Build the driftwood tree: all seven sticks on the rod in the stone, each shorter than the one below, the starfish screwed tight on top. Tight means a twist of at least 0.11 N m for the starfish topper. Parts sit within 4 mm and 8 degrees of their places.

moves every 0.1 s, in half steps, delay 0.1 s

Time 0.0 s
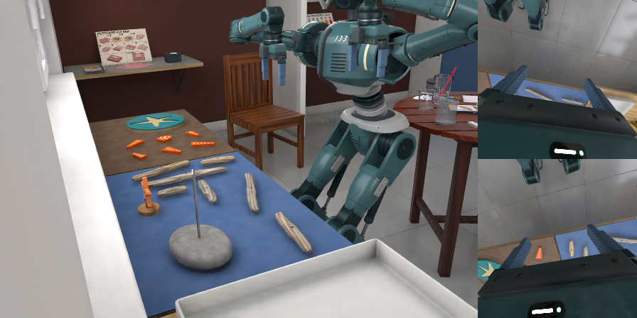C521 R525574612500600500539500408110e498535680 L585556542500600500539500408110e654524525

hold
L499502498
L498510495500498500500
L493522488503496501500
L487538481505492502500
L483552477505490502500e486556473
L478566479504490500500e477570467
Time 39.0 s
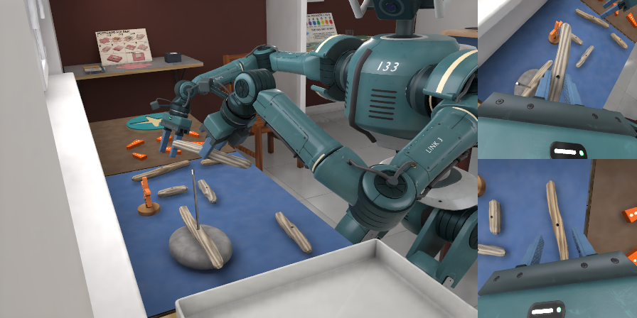C521 R434621568467591474437500578056e520553610 L475581463451576541564500577024e550576394

L489496470498490501500
L494502487
hold
hold
L500500500
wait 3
L496500491
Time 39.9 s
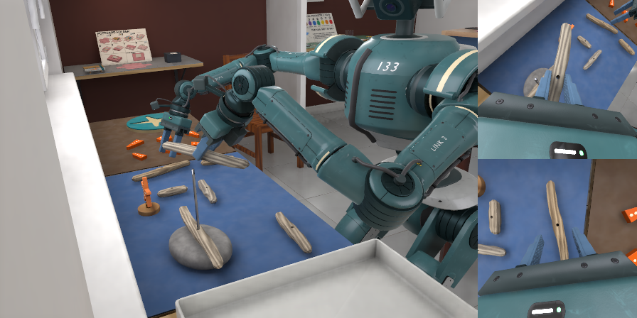C521 R434621568467591474437500578056e520553610 L474580458449577538561501579024e551575393

L491502480
L484502468
L481502462
L483502466
L487504475
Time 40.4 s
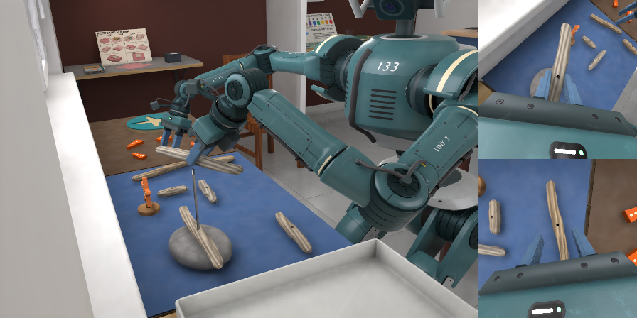C521 R434621568467591474437500578056e520553610 L470581451449577539561500579024e553575391

L494508485
L498510495
L500514500
L501518502
L500520500
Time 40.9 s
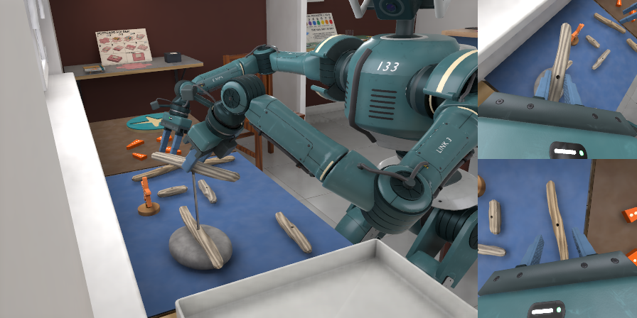C521 R434621568467591474437500578056e520553610 L469584449449577539561501579024e554576390

L500518500
hold
hold
hold
R497506497 L500510500
R493516494 L500524500
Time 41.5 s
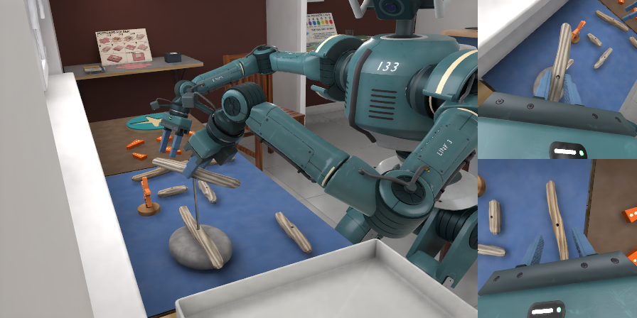C521 R434621568467591474437500578056e519554610 L469586449449577539561501579024e555578390

R489532490 L500544500
R485542487 L500560500
R483546486 L500572500
R483546486e469506474 L500578500
R487536490 L500578500
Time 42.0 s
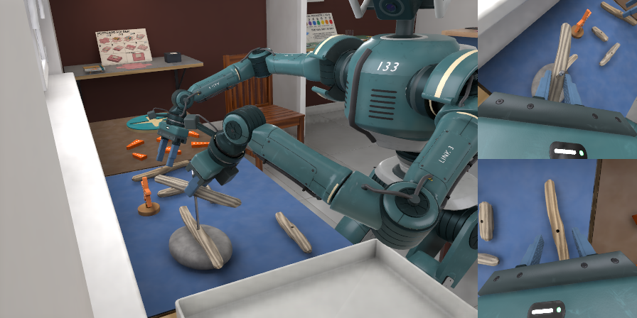C521 R430630565467591474437500578056e513556605 L469601449449577539561501579024e559585391

R490520493500500500460 L500576500
R497510499500500500460 L500564500
R499502498500500500460 L500548500
R500500500 L500528500
L500514500
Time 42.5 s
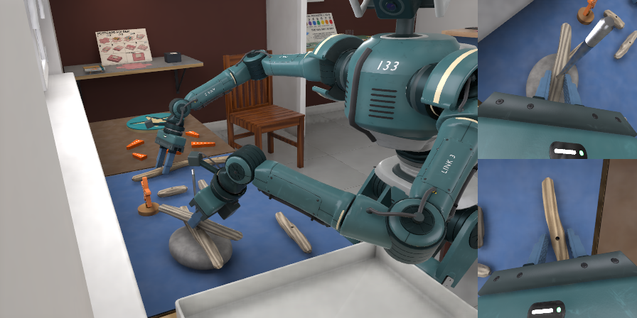C521 R429635564467591474437500578030e512556603 L469618449449577539561501579024e562591392

hold
L500506500500498500519
hold
L500502500
hold
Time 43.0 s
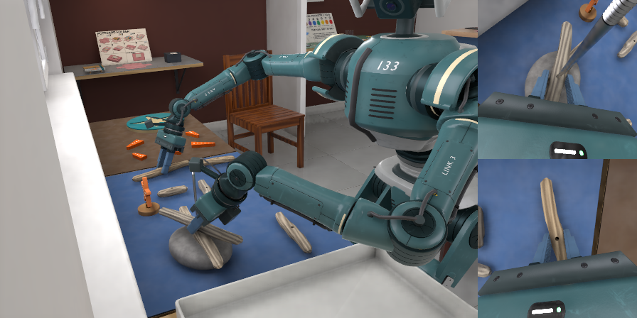C521 R429634564467591474437500578025e512556603 L469619449448576539560501580042e563592392

hold
hold
R502490499 L507492495
R507478495 L515482494499502498500
R518460481500494500500 L532470493499506498500
R529448467500486500500 L550462494498510496513
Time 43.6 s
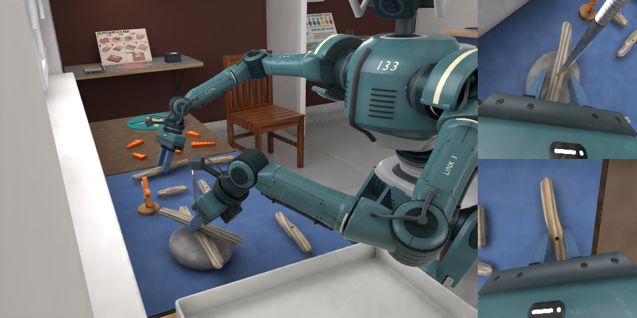C521 R430632563467591474437500577025e513555605 L471616448449577539561501579043e564590389

R542442451500476500500 L571460497495518493500e524486470
R551440438500468500500 L588462507492526491500e524484470
R556444428500464500500 L600474513489530490500
R556448423500464500500 L604486518489532490500
R554452419499462498500 L605504521489532490500
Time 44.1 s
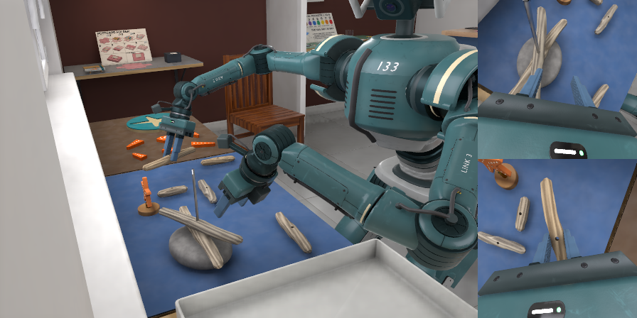C521 R442616548474591466419499559025e517552608 L493607449462582542576501565056e571586381

R552452418499462498500 L604516524490532491500
R548454416500462500500 L602530528488532492500
R547456414500462500500e474484474 L595540526488530492500
R547458412500464500500e469482470 L577546525490526491500
R545458413500464500500e463484461 L555544522491522495500
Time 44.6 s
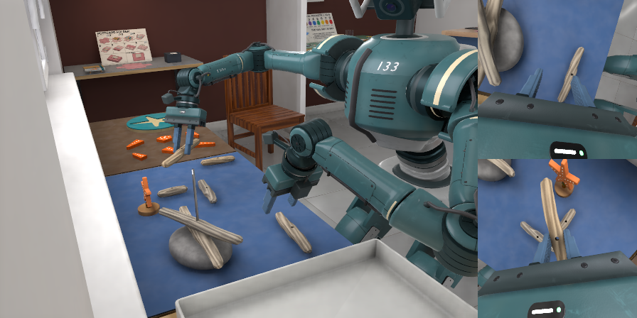C521 R455604525488591460404499528025e510549602 L519614455479589541591501542056e579587378

R542460412499462498500e460482454 L534538518494516496500
R539458409499462498500 L516526511497510497500
R536460408500464500500 L506514504497506499500
R534462409500464500500
R532462408498464501500 L501500502
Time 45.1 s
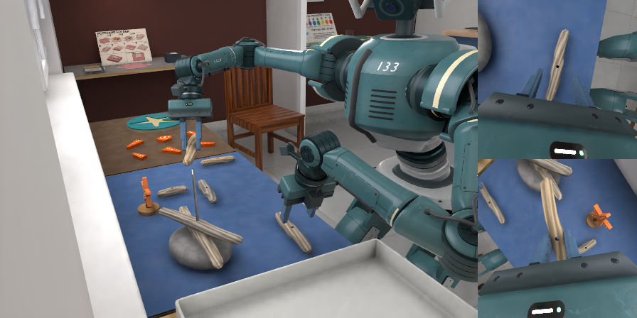C521 R465593501502591458400500494025e499544588 L525621458486591539595501532056e579590379

R529464407498464501500
R526464405500464500500
R524466404500462500500
R520468402500462500500e475480398
R517472403498464501500
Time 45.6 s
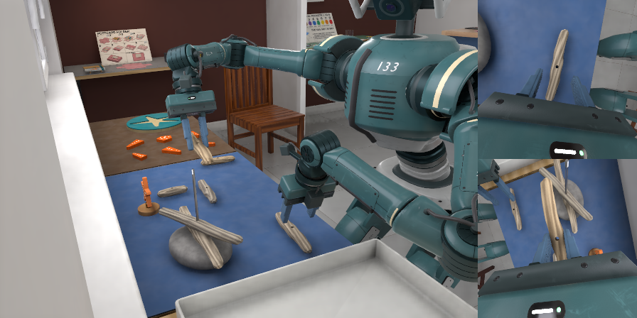C521 R471584476517591461408500460025e490540563 L525621458486591539595501532056e579590379

R511478415498470501500
R508486429500474500500
R504496450500482500500
R502504469498488501500
R499506487
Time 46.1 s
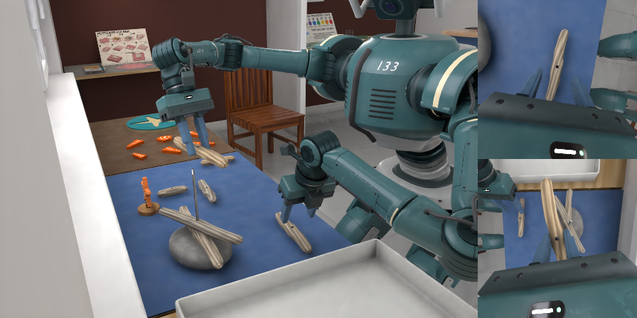C521 R473580457525591466420500440025e488539544 L525621458486591539595501532056e579589379

R498502496
hold
hold
hold
R497500493
R495500485
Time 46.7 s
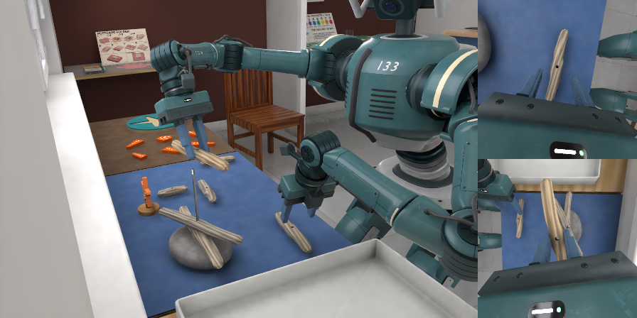C521 R473581456525591466421499439025e488540543 L525621458486591539595501532056e579589379

R493502475
R491502469
R490504472
R493506479500500500500
R495508489
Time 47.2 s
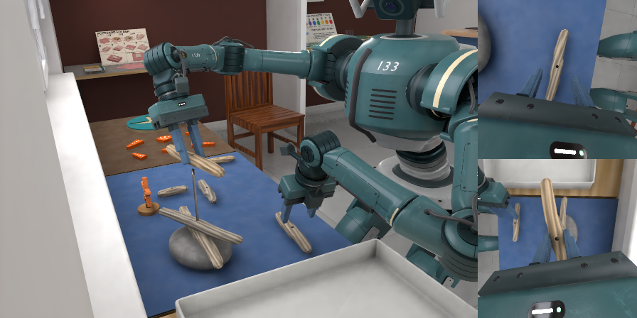C521 R471581449526591466421499439025e489540534 L525621458486591539595501532056e579589379

R498508496
R499512498
R500516500
R500520500
R500518500
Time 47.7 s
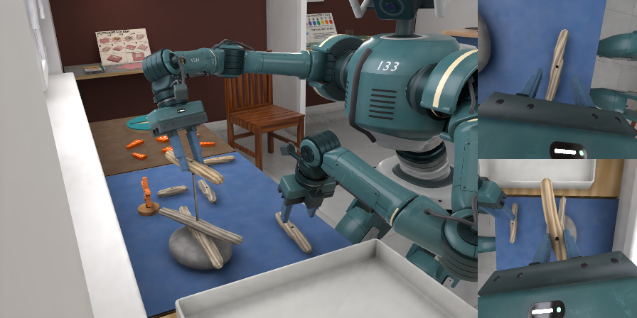C521 R470585448525591466421499439025e489542534 L525621458486591539595501532056e579589379

R500512500
hold
hold
hold
R500510500 L499506503
R500526500 L496516506
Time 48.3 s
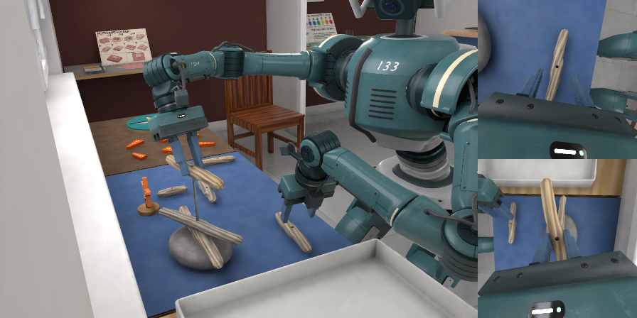C521 R470587448525591466421499439025e488543534 L525621458486591539595501532056e579590379

R500550500 L494528511
R500568500 L492538517501498497500
R500580500 L491544519
R498580501 L492544521
R499570498 L495534513
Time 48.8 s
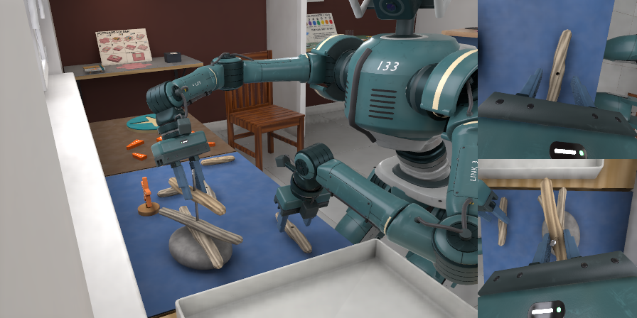C521 R470605448526591466421499438025e488552535 L523631462487591539595500533056e578595383

R499556498 L497520508500500500460
R499536498 L499510503500500500460
R499518498 L499504503500500500460
R499506498 L500500500500500500466
R499502498500500500519
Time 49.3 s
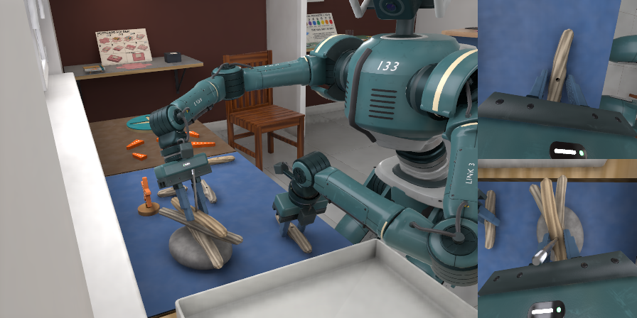C521 R471613448526591466421499438025e488556534 L523634464487591539595500532028e578596384

hold
hold
hold
hold
hold
R498490505 L498490501
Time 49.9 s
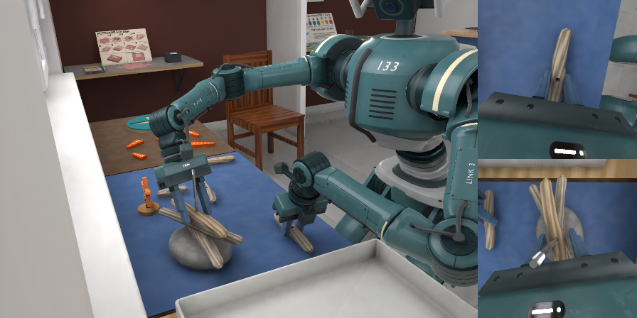C521 R470614448526591466421500438044e488556534 L523634464487591539595500532025e578596384

R494480516e496482517 L496476500
R490468533500502500500 L488456499500494500500
R488462553500504500512 L481440495500488500500
R489460575500508500500 L464426492500478500500
R490470592500510500500 L451420489500470500500
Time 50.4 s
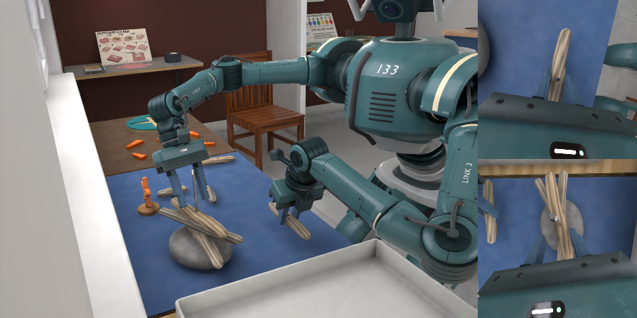C521 R468606459524591466419499441056e487551546 L518621463483591538591500541025e572593384

R490480601500510500500 L442420486500464500500
R493490604502510499500 L437422486500464500500
R494498605502510499500 L433424486500464500500
R496506605499510498500 L430426485498464501500
R496514605499510498500e531498591 L429428483498464501500
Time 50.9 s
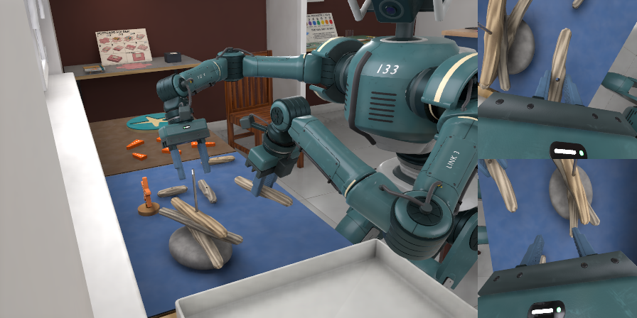C521 R467603487521591463414499449056e492551573 L501600459472591530573500569025e559583388

R497518604502510499500e534502583 L428428481501464502500
R498524601502510499500e540508581 L426432480501464502500
R498532599500510500500e542514576 L427438482500464500500
R497538597500510500500e546510569 L430444485498468501500
R500542594502510499500 L442458486498474501500
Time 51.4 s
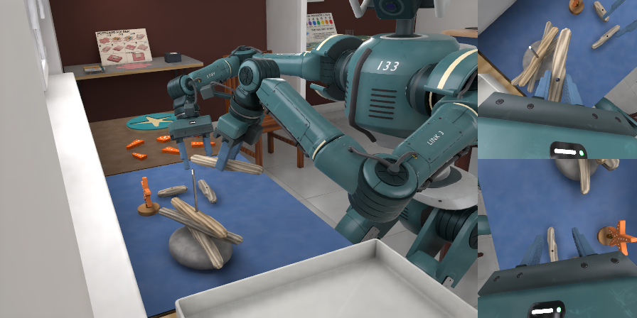C521 R467610514517590461409499458056e503552594 L482583455463591519547501588025e547570395

R500544579502510499500 L458478490501482502500
R501544561500508500500 L475498493501488502500
R502538539500506500500 L489504494
R502526519
R501514506
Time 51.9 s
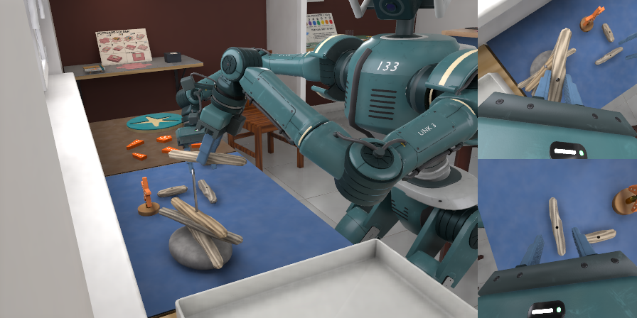C521 R468620528515590460407500464056e510555602 L476581453461591515538501592025e545567398

L500500500
hold
hold
L492500497
L485500491
L477500486500498500500
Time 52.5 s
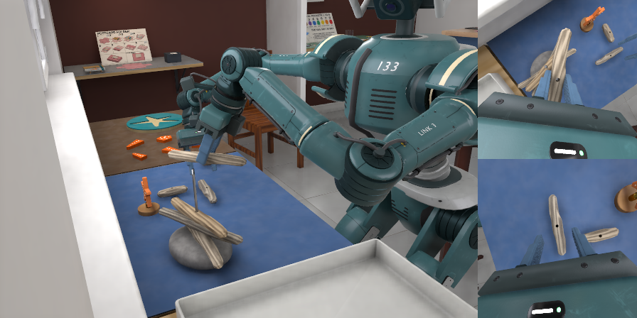C521 R468621528515591460407500464056e510555602 L475581453461591515538501592025e545566398

L473500483
L476502484
L482504488
L490506493
L497508497
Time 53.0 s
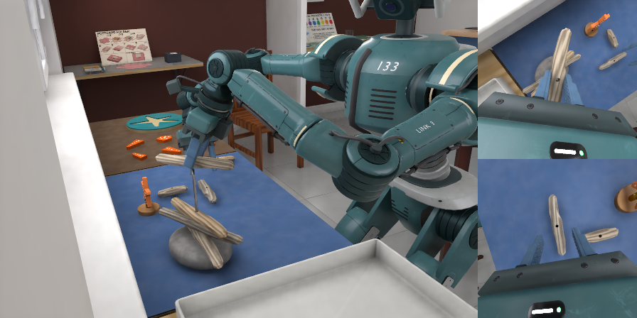C521 R468621528515591460407500464056e510555602 L469581449461591515538501593025e544565399

L499514498
L500518500
L500520500
L500518500
hold
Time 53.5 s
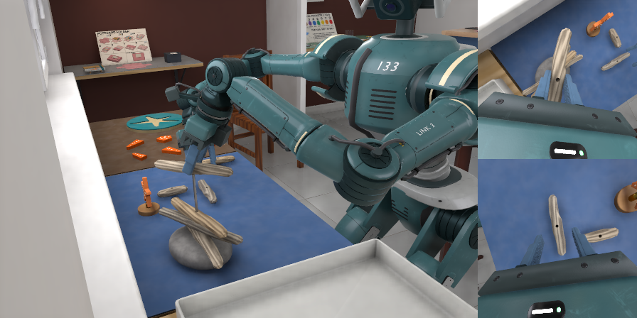C521 R468621528515591460407500464056e510555602 L469585449461591515538501593025e545568398

hold
hold
R501508497 L500510500
R501516493 L500522500
R505530487 L500540500
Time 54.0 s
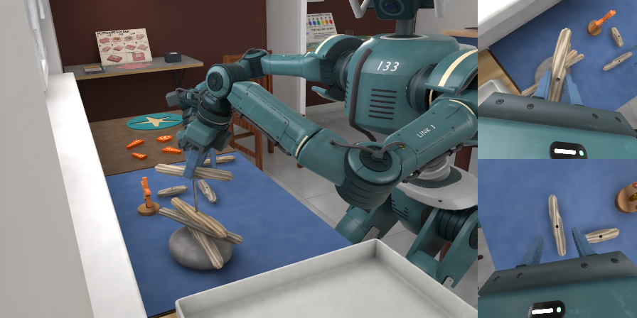C521 R468623527515591460407500464056e510555601 L469588449461591515538501593025e545569398

R508540483502502499500 L501554502
R509546481 L501566502e513540501
R507544482 L500566500e514542503
R507534486 L500556500e512532501
R502522490500500500460 L500542500
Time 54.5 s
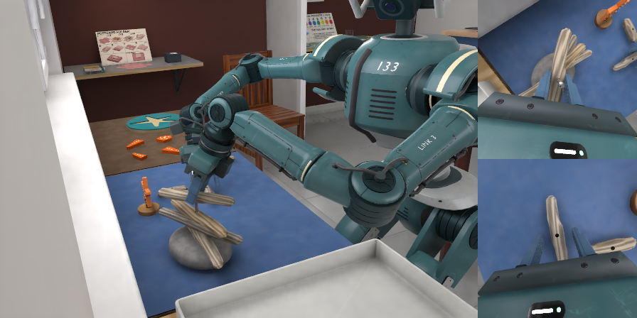C521 R470633523515591461407500465056e507559598 L469604449461591515538501593025e548578398

R500510496500500500460 L500526500
R500504500500500500460 L500514500
R501500502
R500500500 L500504500500500500519
hold
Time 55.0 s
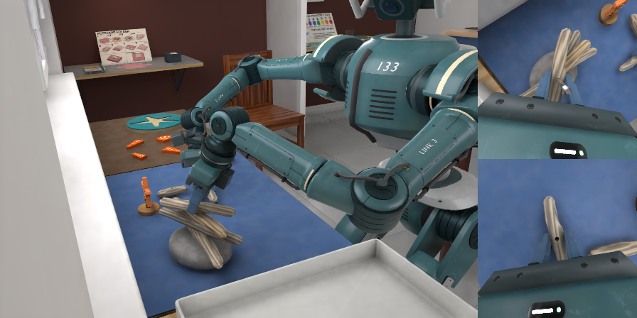C521 R470635522515591461406500465026e507559598 L469607449461591515538501593025e549580398

hold
hold
hold
hold
hold
